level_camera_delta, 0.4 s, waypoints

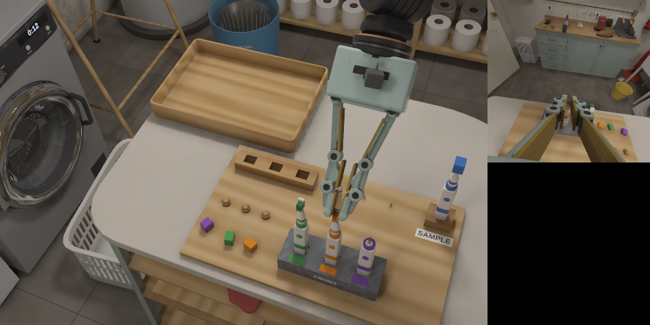R 96 734 494, -28 70 -65, -92 -1 40, 11. Camera 1839, -6 78 62, 100 8 0

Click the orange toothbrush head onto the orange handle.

R499500500500500499513
